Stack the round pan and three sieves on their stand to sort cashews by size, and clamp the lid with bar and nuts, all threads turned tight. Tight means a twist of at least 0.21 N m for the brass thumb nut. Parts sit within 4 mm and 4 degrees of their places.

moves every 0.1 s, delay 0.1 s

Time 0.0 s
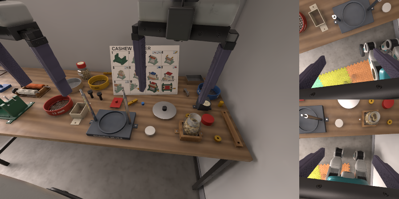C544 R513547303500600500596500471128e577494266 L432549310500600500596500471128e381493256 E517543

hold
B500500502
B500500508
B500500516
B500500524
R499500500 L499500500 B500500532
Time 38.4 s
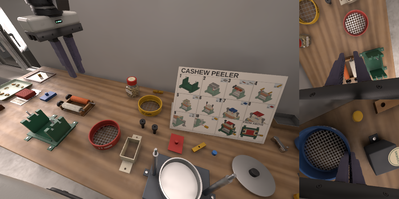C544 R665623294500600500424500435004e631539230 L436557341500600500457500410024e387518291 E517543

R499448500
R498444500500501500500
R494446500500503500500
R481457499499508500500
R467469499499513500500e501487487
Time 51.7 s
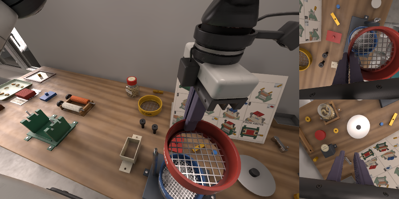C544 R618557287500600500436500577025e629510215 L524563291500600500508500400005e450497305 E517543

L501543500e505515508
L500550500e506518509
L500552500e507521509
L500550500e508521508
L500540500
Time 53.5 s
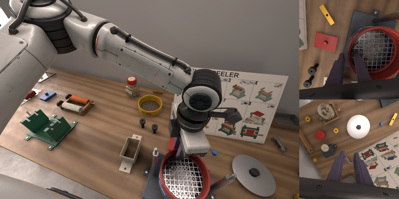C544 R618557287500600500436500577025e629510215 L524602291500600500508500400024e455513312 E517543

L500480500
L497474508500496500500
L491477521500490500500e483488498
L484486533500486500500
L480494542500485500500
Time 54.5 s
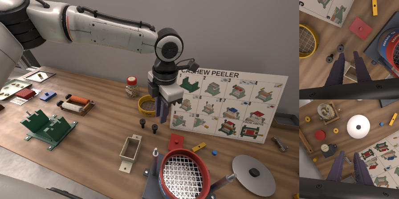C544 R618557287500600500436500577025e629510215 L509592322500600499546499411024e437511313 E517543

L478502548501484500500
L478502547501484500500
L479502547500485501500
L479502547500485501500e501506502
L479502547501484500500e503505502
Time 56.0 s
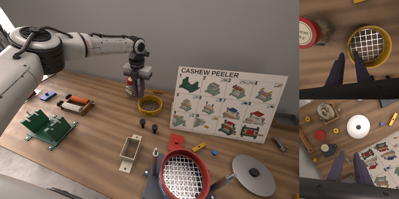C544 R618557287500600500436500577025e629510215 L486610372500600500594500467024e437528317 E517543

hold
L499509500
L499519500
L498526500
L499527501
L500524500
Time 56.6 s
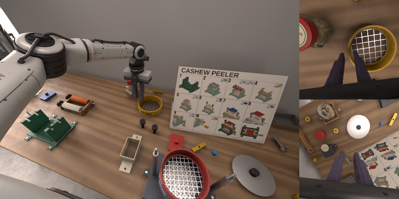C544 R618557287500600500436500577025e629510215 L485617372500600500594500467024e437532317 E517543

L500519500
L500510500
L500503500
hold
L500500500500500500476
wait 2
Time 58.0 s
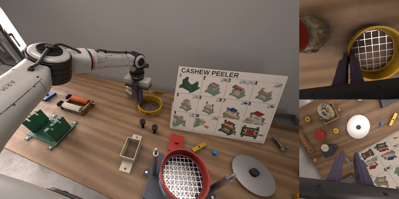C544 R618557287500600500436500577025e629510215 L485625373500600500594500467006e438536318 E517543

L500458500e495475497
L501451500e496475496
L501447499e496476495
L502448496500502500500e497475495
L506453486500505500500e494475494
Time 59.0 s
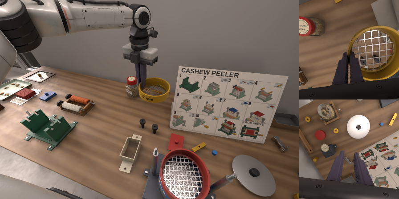C544 R618557287500600500436500577025e629510215 L491585360500600501588501452006e432512313 E517543

L520482454499516499500e498484493
L520482454499516500500
L520482454499516500500
L521482455499516500500
L520482455499516500500
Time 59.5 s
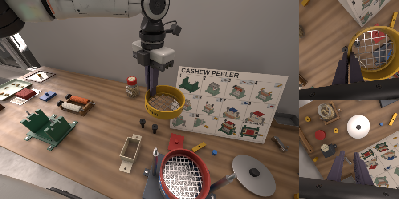C544 R618557287500600500436500577025e629510215 L503573333500600501567501426006e431505309 E517543

L520483454499516500500e512486494
L520486454499516499500e514486494
L521488453499517499500e517489494
L521492453499517500500e520491495
L520494456500516500500
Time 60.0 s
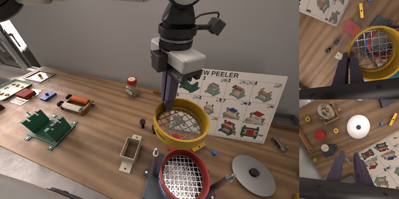C544 R618557287500600500436500577025e629510215 L514565308500600500541500409006e439498306 E517543

L516496463499513500500
L512497473499509500500
L506498486499505499500
L502499495
hold
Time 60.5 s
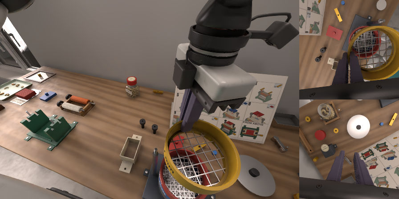C544 R618557287500600500436500577025e629510215 L522563291500600500521501402006e448495304 E517543

hold
L500511501
L500524501
L500535500e504511506
L500540500e505512506
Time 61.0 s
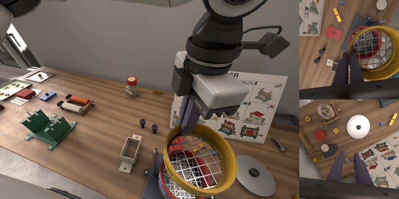C544 R618557287500600500436500577025e629510215 L522569291500600500521500402006e448497306 E517543

L500540500e506514507
L500536500
L500528500
L500520499
L500514500
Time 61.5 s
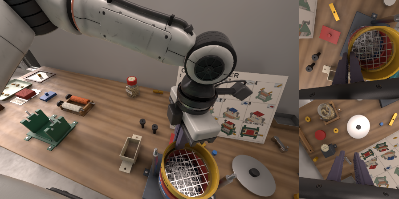C544 R618557287500600500436500577025e629510215 L522588290500600500521500402006e451504309 E517543

L500510500
L500505500
hold
hold
L500502500500500500519
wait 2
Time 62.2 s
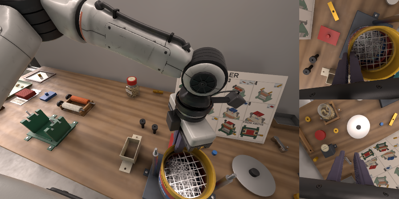C544 R618557287500600500436500577025e629510215 L522593291500600500521500402006e452506310 E517543

hold
hold
hold
R496506499500499500515 L500492500
R490518499500497500500 L500480500
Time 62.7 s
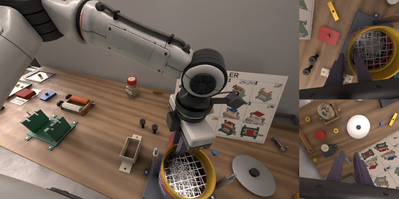C544 R618557287500600500436500577025e629510215 L522593291500600500521500402025e452507310 E517543

R483531498500495500500 L493473504
R477541497500494500500 L481472511e475488496
R474546496500493500500 L470477518e464491497
R473548496500493500500 L462483523e456498498
R474548496500493501500e502509504 L458486526e453503497
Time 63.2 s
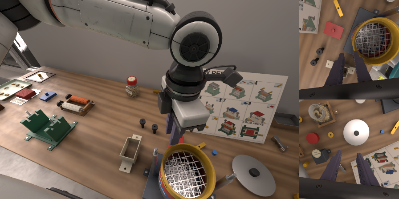C544 R608575285501600500429501571040e631515214 L515581295501600500521500402025e441502309 E517543

R477549496500492501500e502508507 L457487526e454504494
R482550498500490500500 L457487525
R490552499500488500500 L457488525
R495547499500488501500e503520508 L458488526
R499537499501490501500e503518503 L458487526
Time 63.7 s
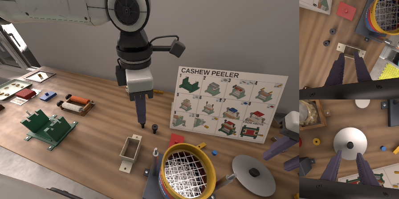C544 R598599284501600499419501559040e632521219 L494574307501600500521500402025e415505305 E517543

R500523500501494500500e502512502 L457487526
R500510500e501503500 L457487526
L457487526
L457487526
L458487526e481506487
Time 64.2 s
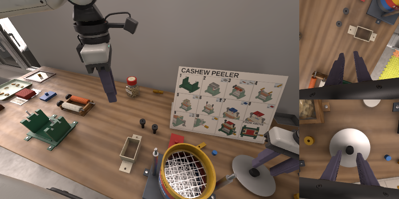C544 R597613283501600500413501549040e632526220 L468566322501600500521499402025e397511297 E517543

L458488526e484504488
L458488526
L459488525
L464489522
L472491517
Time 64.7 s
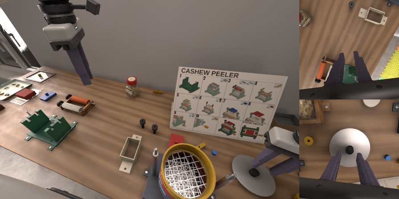C544 R597613283500600500413500549040e632526220 L444560336501600499521499402025e388515291 E517543

L482494511
L492498505
hold
hold
hold
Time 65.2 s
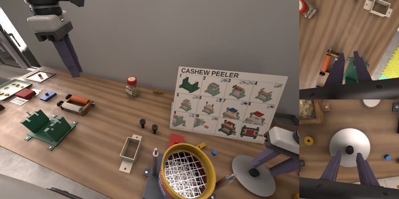C544 R597614283500600500413500549040e632526220 L436557341501600500521500402025e387516290 E517543

hold
R499513501
R498526501
R498530500e500515508
R499526500e501516504
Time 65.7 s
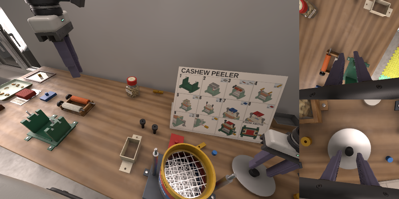C544 R597619284500600500413501549040e632528222 L436557341500600500521500402025e387516290 E517543

R500516500
hold
hold
R500500500500500500460
hold
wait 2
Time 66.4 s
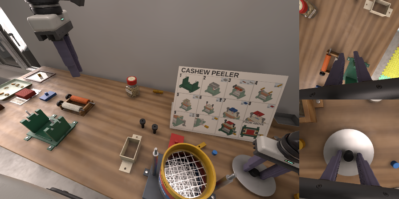C544 R596626284500600500413501549040e632532224 L436557341500600500521500402025e387516290 E517543

hold
hold
hold
hold
R500486500
R500471500
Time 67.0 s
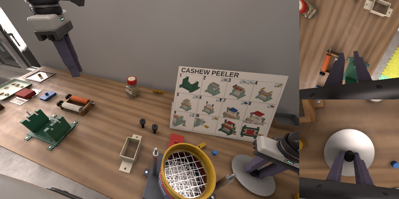C544 R596626284501600500413501549025e632532224 L436557341500600500521500402025e387516290 E517543

R500457500500498500500
R500450500500497500500
R498446501500497500500
R495447502500497500500e497482499
R484453506500496500500e494479510
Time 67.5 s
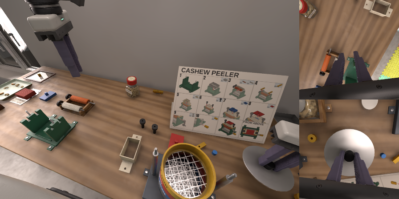C544 R596603284500600500411500546025e633526219 L436557341500600500521500402025e387516290 E517543

R472460511500496500500e491479521
R462469515499497500500e486478532
R456476517500497500500e482477536
R454479518500497500500e479479537
R453480517500497501500e477481535
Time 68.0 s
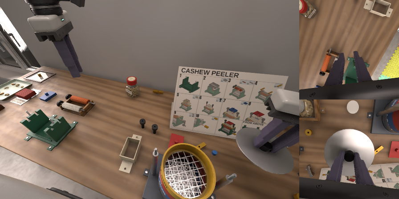C544 R580583290501600500408501540025e626514231 L436557341500600500521500402025e387516290 E517543

R453481517500497501500e474482534
R454480518501497501500e471482532
R454480518501497501500
R454480517500497500500
R454480517500497500500
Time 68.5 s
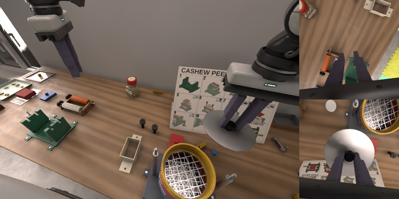C544 R555573299500600500406500535025e611504250 L436557341500600500521500402025e387516290 E517543

R456481517
R464484513501498501500
R474488510
R487494505
R496498501500499500500
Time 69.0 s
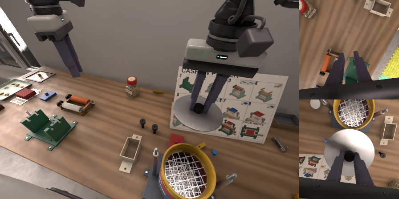C544 R534564307500600500405500531025e594499262 L436557341500600500521500402025e387516290 E517543

hold
hold
B499500500
B491500500
B476500500
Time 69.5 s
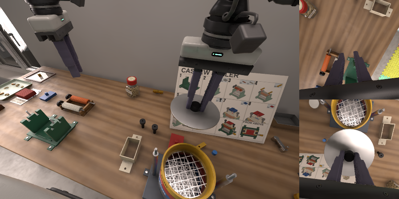C544 R532563307500600500405500530025e593499262 L436557341500600500521500402025e387516290 E517543

B461500500
B450500500
B447500500
B450500500
R500500501 B460500500
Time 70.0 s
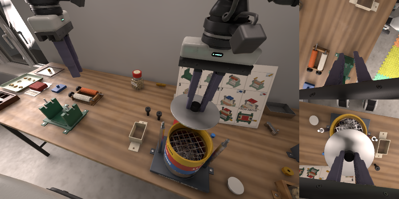C544 R533563307500600500405500530025e593499262 L436557341500600500521500402025e387516291 E517543

B474500500
hold
hold
R502503502 B500500500
R505511500
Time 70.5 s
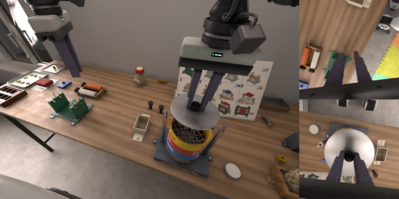C544 R533564307500600500405500530025e592499262 L436557341500600500521500402025e387516290 E517543

R508520497
R507531499
R503538501
R500532500
R499522499
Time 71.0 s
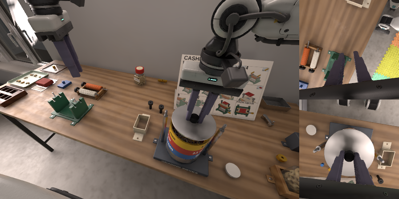C544 R535579307500600500405500530025e596504263 L436557341500600500521500402025e387516290 E517543

R500516500
R500512500
R500506500
R500502500
hold
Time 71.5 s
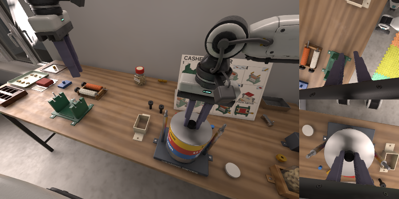C544 R535585307500600500405500530025e597508265 L436557341500600500521500402025e387516290 E517543

hold
E491501
E468505
E435511
E406516
E393518
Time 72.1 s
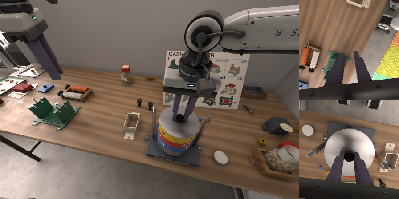C545 R522584312500600500401500514025e589507281 L418556329500600500536500407025e378515271 E508545

E400516
E427512
hold
hold
hold
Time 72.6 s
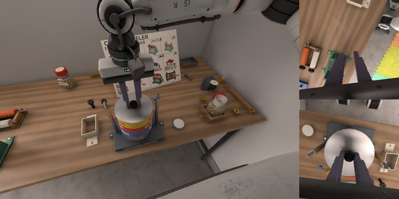C549 R486583314500600500404500473025e560506313 L384555288500600500571500430025e371514219 E484549

hold
hold
hold
hold
R500503500500500500515
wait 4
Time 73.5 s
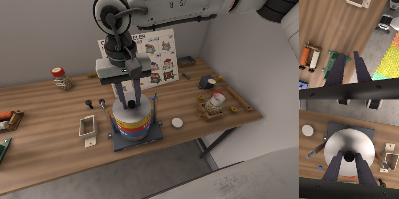C550 R485583313500600500404500471035e559506314 L383555286500600500572500431025e371514216 E483549

hold
R500493500
R501480500
R510469504
R525466509
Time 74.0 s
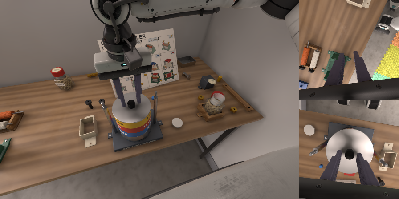C550 R485579313500600500404500471040e559504313 L383555286500600500572500431025e372514216 E483549

R538473514
R547487517e544499493
R551497519e546505492
R551501519e545510491
R551504519e543512489
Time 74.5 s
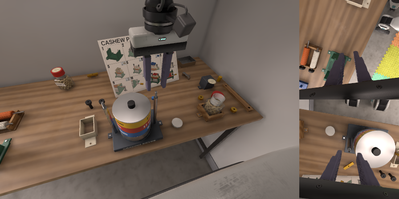C550 R508568322500600500404500471040e580503309 L383555286500600500572500431025e372514216 E483549

R551506518
R551509518
R550511518
R550512519
R550512519
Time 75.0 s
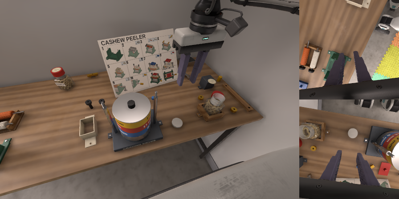C550 R536573333500600500404500471040e602511302 L383555286500600500572500431025e372514216 E483549

R550512519e526514482
R550512518
R549512518
R550512518
R550512519500501500500
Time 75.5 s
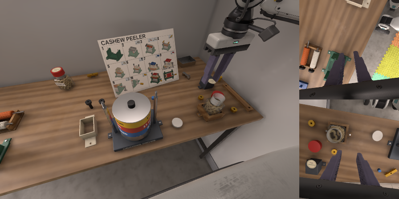C550 R563579343500600500404500471040e617520293 L383555286500600500572500431025e372514216 E483549

R549512519
R549512519
R550512519e507504491
R550512518
R550511519
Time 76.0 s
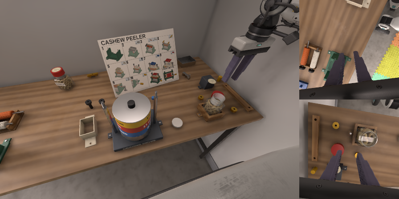C550 R590586353499600499404499472040e623526287 L383555286500600500572500431025e372514216 E483549

R549514518
R548516518
R539524515
R525537510
R512542506
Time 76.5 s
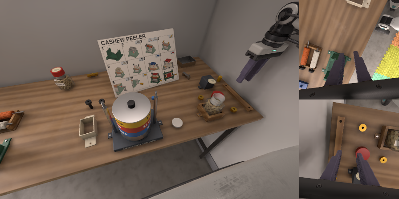C550 R614596362499600499404499472040e623529288 L383555286500600500572500431025e372514216 E483549

R504536503
R500523501
R499510500
hold
hold
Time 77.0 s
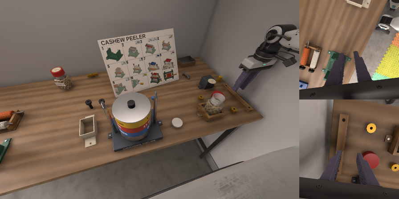C550 R616610363500600500404500472040e622532289 L383555286500600500572500431025e372514216 E483549

hold
hold
R505505502502500495496
R510509504503500489500
R511511504503500487500
R510513504503500488500e498498502
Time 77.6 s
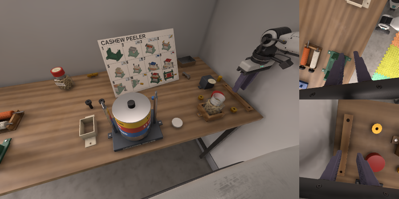C550 R619612364510599503405511472036e622532289 L383555286500600500572500431025e372514216 E483549

R509522503502500493500
R508530502
R507527501
R503517501501500500500
R501508500
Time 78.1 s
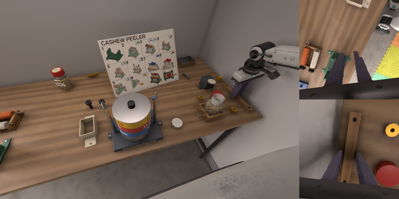C550 R623624365519598505406519472036e620535291 L383555286500600500572500431025e371514216 E483549

R501502500
hold
R500500500500500500464
hold
hold
hold
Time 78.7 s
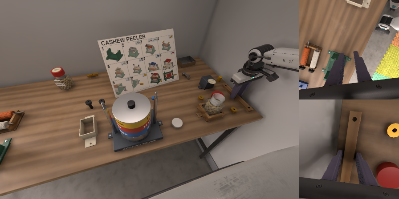C550 R623626366519598506406520473036e620535291 L383555286500600500572500431025e372514216 E483549

R499500500
hold
hold
hold
R500487500
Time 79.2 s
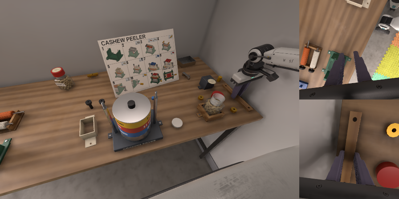C550 R623626366519598506406520473026e620535292 L383555286500600500572500431025e372514216 E483549

R500471500
R500455500
R500448500
R497445500499499500500
R491447497499498500500
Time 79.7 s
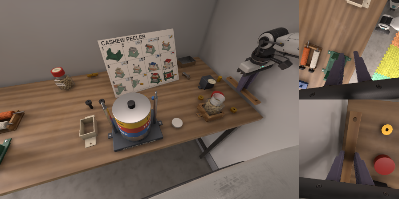C550 R623612366519598506406520473026e623532288 L383555286500600500572500431025e372514216 E483549

R477458493500493499500e502488495
R462471488500488499500
R452480485499485500500
R448486485499484501500
R447490485499484501500
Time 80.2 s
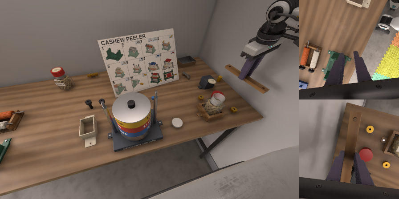C550 R608588361519598509412521458026e624527285 L383555286500600500572500431025e372514216 E483549

R446490484499483500500
R446490484499483500500
R447490484499484501500e491490510
R447489484499484501500e488486512
R447489484500483501500e486485513
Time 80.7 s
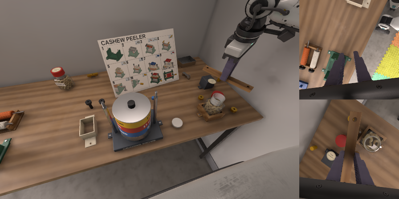C550 R582582353516598514427521435026e621524289 L383555286500600500572500431025e372514216 E483549

R446489484500483501500
R446489484500484501500
R447489484499484500500
R447489484499483500500
R447489484499483501500e472483516
